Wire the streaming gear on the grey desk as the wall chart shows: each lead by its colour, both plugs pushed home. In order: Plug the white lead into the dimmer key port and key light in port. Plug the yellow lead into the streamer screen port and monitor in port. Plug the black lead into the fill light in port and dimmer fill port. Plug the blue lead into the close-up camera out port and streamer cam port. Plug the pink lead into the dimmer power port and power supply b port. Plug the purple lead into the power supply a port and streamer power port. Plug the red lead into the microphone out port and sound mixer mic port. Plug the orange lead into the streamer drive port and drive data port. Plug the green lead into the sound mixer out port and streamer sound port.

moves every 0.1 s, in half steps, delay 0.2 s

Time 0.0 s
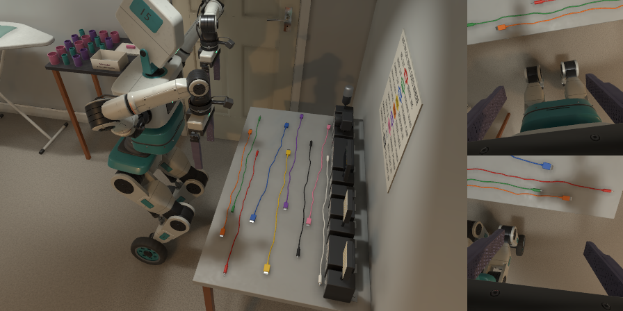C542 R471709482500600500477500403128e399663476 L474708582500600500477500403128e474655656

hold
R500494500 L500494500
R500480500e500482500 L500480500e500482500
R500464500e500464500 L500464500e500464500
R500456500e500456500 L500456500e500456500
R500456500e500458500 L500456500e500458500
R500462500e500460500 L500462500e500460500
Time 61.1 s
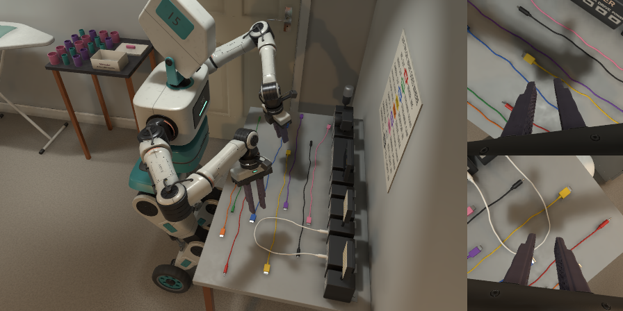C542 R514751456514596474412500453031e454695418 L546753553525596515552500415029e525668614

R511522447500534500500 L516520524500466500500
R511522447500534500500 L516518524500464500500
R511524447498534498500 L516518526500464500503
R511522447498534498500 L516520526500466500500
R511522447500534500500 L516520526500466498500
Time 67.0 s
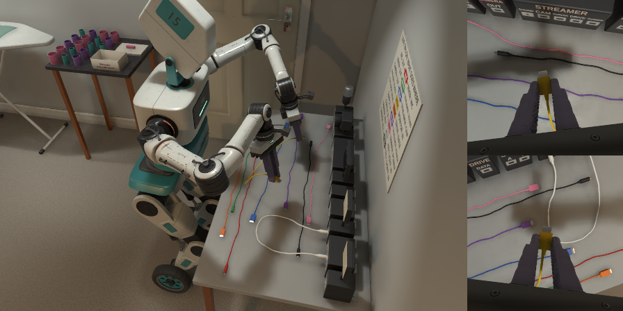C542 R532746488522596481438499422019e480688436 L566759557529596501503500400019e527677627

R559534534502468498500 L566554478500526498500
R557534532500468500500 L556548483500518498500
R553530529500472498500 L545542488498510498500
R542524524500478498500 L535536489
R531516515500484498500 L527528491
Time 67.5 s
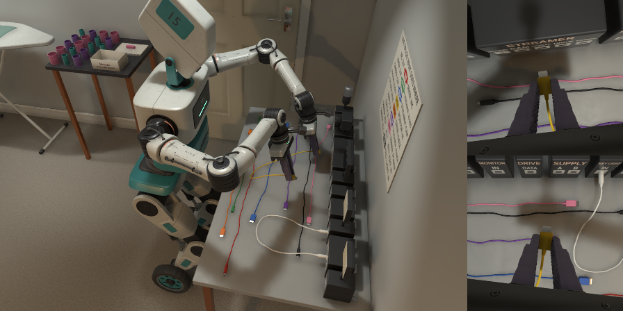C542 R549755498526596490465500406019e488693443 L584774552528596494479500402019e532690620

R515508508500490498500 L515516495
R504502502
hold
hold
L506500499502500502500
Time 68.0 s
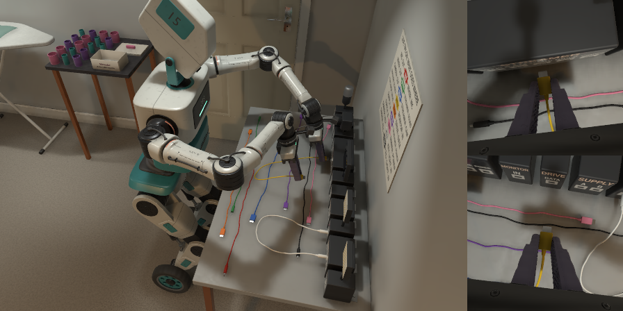C542 R556759502529596493477500403019e491695446 L590780550529595493477500403019e533695616

L513502495
L513502495
L512500497
L512498497
L514500497
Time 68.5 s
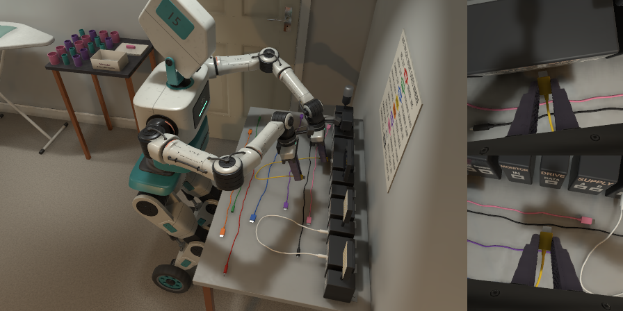C542 R556759502529596493477500403019e491695446 L592781549528596494477500403019e533696614

L518500496500500498500
L522500496498500496500
L529500495497500494500
L535500493497500492500
L529500495
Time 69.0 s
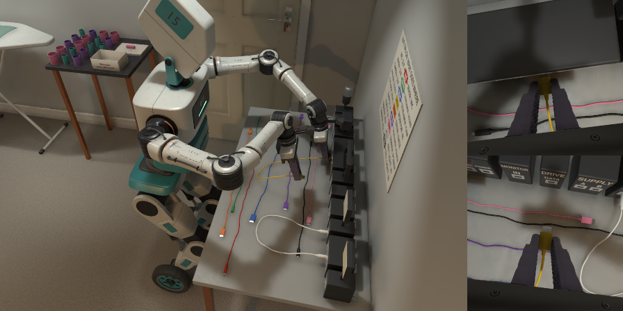C542 R555758502529595493477500403019e491695446 L595780549527596494477501403019e533697611

L527500495
L516500498499500494500
L506500499
L502500500498500496500
L498500500498500500500e500494504
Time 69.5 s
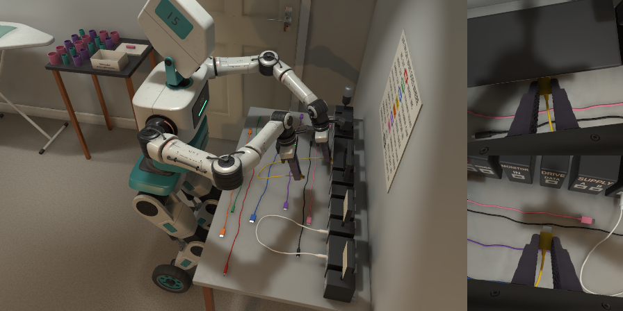C542 R555758502529595493477500403019e491695446 L596780549528596494477501403019e533697610

L498500500e500492500
hold
hold
hold
L498500500500500500510
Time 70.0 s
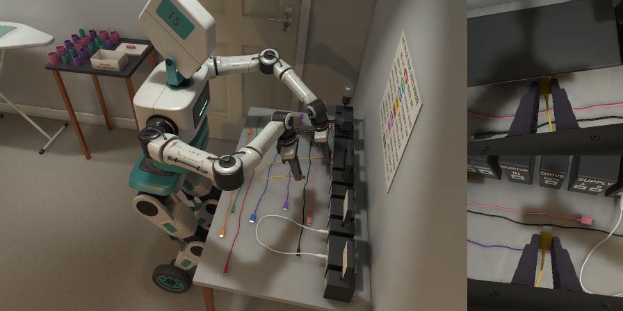C542 R556759502529596493477500403019e491695446 L596780549529596493477500403019e533696611

L498500500500500500507
hold
hold
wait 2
L498486502
L494460503
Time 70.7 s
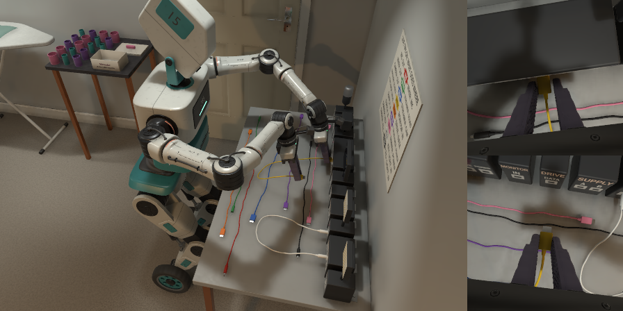C542 R555759502529596493477500403019e491695446 L595781548529596493477500403026e533696612

L481442514500494502500
L461442534500484502500
L447452553500476500500
L437462568502472500500
R511508507 L431470574502468502503
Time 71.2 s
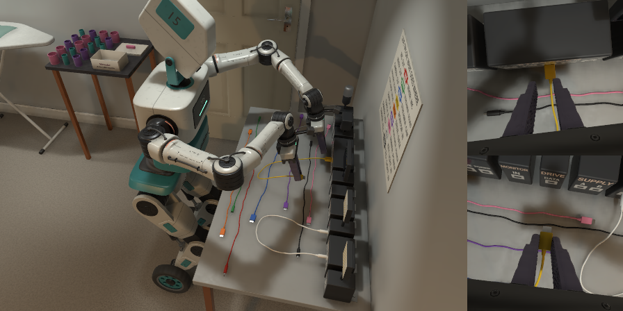C542 R556759502529596493477500403019e491695446 L589769554529596495485500401026e532689618

R528520521 L428472575500466502500
R545534536 L430472576500466502500
R556542546500500500500 L430472576502466502500e464472561
R562546546 L428472575502466502500e460474558
R564548544 L428472575502466504500
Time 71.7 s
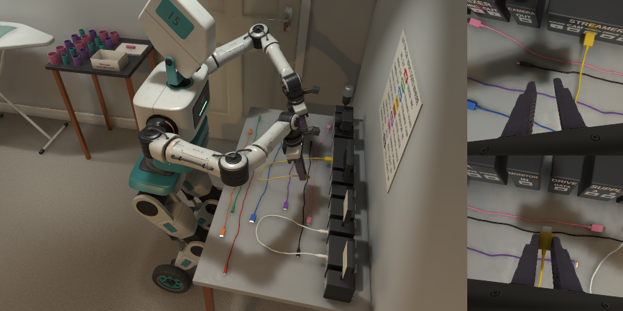C542 R563764507528596493477500403019e495697452 L571760574530595504515499401029e524680638

R559546536 L430472576502466504500
R548542519 L430472576502466502500
R540538504 L438476564502470502500
R532532497 L453482550502478502500
R522524496 L471490531502486502500
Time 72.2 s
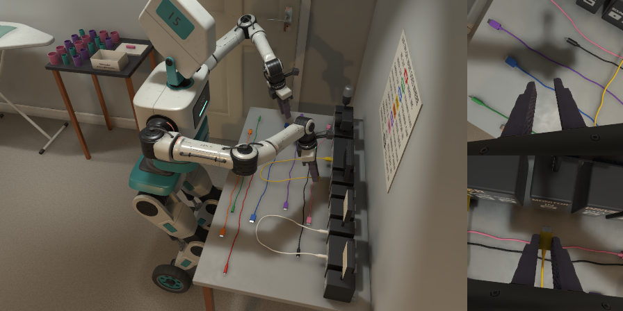C542 R578777516528596493477500403019e503705470 L552752594527596513545499411029e512676655

L487496515
hold
R500500498
hold
R504500498
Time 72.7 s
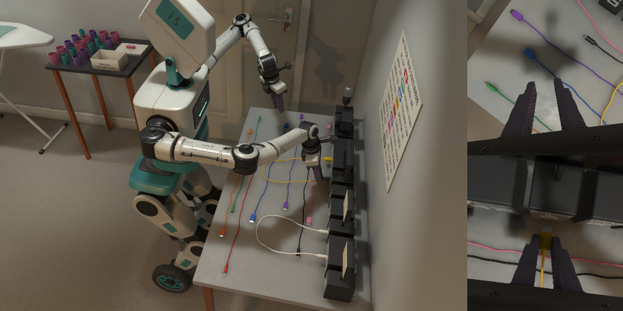C542 R582781515528596493477500403019e504708473 L546749600525596515552500415029e507677661

R508498497
R512498497
R514500497
R514500497
R514500497
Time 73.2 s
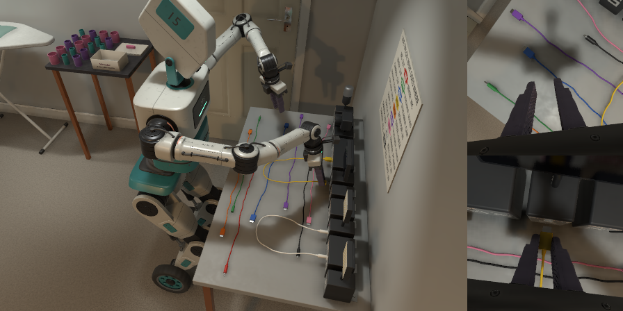C542 R584780514528596493477500403019e504708475 L546750600524596516552501415029e507677661

R514500497500500498500
R521498494498500496500
R527498493499500494500
R533500491499500492500
R529498491
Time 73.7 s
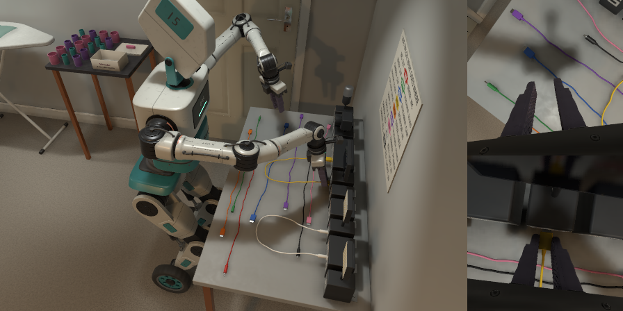C542 R587781514528596493477500403019e505708478 L546749600524596516552501415029e507677661

hold
R521498492
R511498495499500492500
R502498496500500496500
R498498498
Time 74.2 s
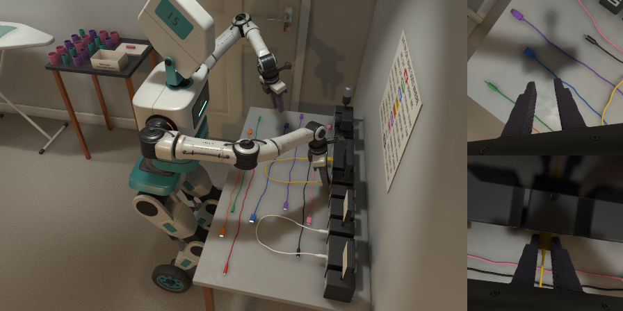C542 R587781514528596493477500403019e505708480 L546749600524596516552501415029e507677661

R498498500
hold
R498498500
L500500500
hold
R498498500500500502510
R496498500500500502507
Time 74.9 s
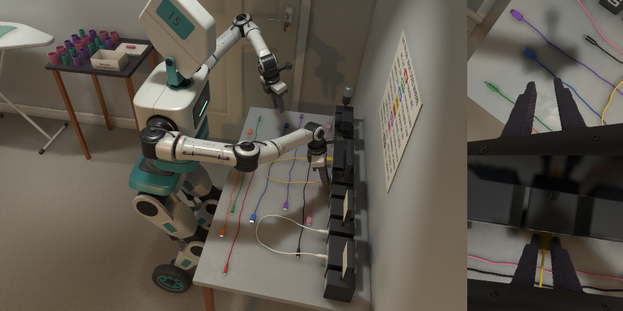C542 R587781514529595494477500403019e505708477 L546750600524596516552501415029e507677661

hold
hold
hold
hold
R498486500 L508504497500494500500
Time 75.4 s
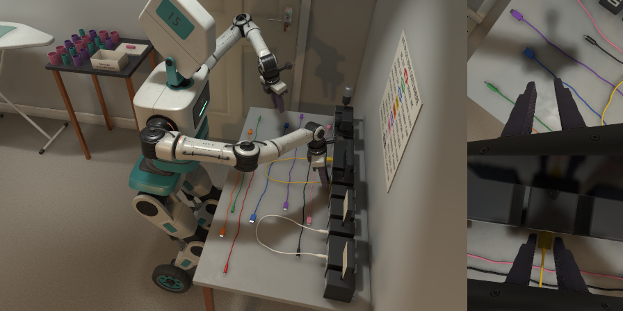C542 R587780514529596494477500403026e505708478 L546750600524596516552501415029e508677661

R494462501 L523510492500486500500e516490477
R478442500500508500500 L538514486500478500500e528488464
R456436498500518500500 L548518479500470498500e537492453
R440440496500526502503 L554522477500468498497e539496448
R434452494500532502500 L556524477500466500500
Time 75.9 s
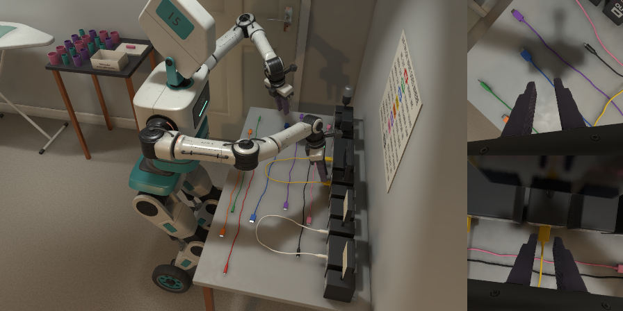C542 R583771514529595492473500404026e504704475 L552752598522596519563501422029e511675656

R441466490500536502500 L556524477498466498500
R453478485500536502500 L557522475498466498500
R470490481502536502500 L559522476498466498497
R484500478502538502500 L558524478500468498500
R490506475500538502500 L556526477500468498500
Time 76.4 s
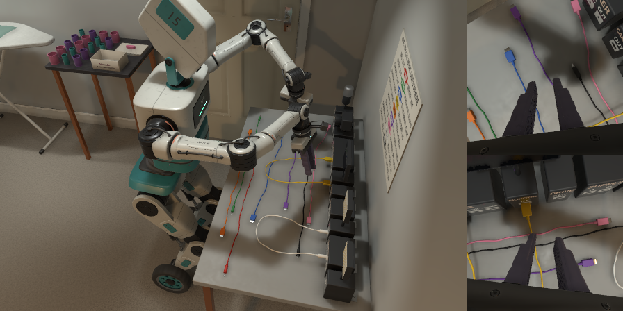C542 R568760511525596484445500416029e502696466 L568758591514596525585501447025e522677640

R492506475498536502500 L556528477500468498500
R494506475500534500500 L548540481500472498500
R494506475500536500500 L533556487498480498500
R492504475500536500497 L521560494498488498500
R492504477500536500500 L510552497
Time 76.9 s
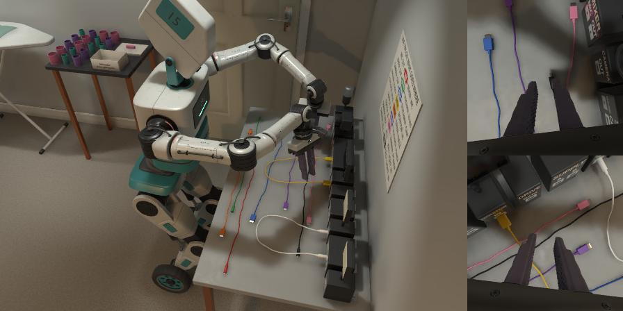C542 R566762504517596477419500441029e502696466 L582768585507596528597501474025e530684623

R492506475500536500500 L502536500500500498500
R494506475500536500500 L500516500
R494504475500536500500
R494504475500534500500
R492506475498534500500
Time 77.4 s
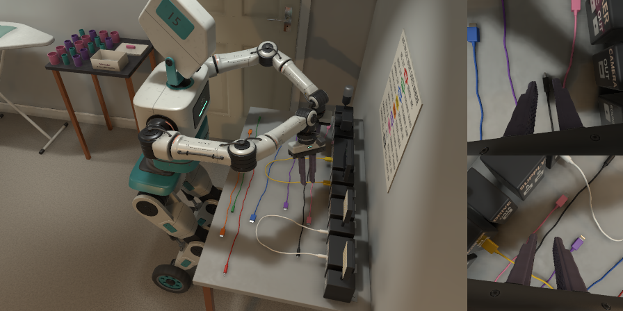C542 R564763497508596473404500472026e502697467 L584778585506596528597500478025e532691619

R492506475498536500500
R492506477500536500500
R494506477500536500497
R496520478500532500500
R496544482500524500500
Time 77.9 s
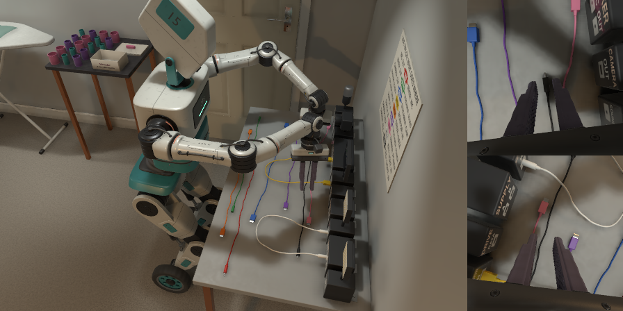C542 R562765491498596471400500506026e502699467 L584778585507596528597500478025e532691619

R497558488500516500500
R499554494500508500500
R500538500
R500516502
hold
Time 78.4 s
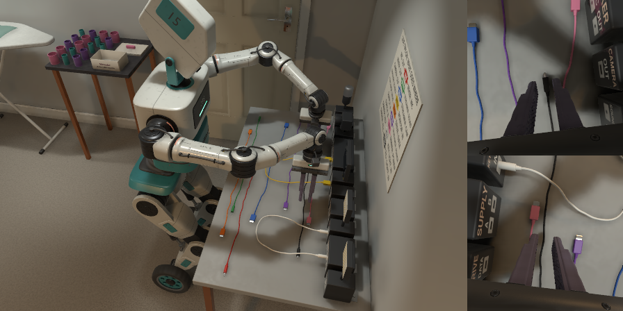C542 R561777487493596472403499523023e502705467 L584778585507596528597500477025e532691619

hold
hold
L500518498
L500536498
L500540498e503512488
L500536498e503510488
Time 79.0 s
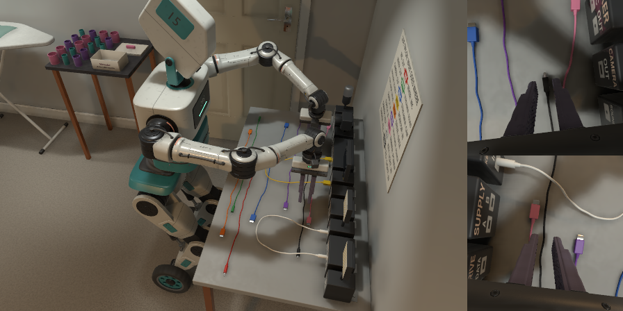C542 R561778487493596472403500523023e502706467 L584779584507596528597500478025e532692619

L500532500e503516494
R500502500 L500528502
L502514500
L500504500
L500504500500500500475
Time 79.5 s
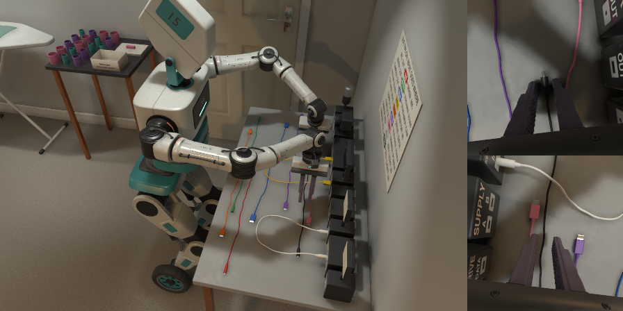C542 R561778487493596472403500523023e502706467 L584789584506596528597500478025e533696617

hold
hold
hold
hold
hold
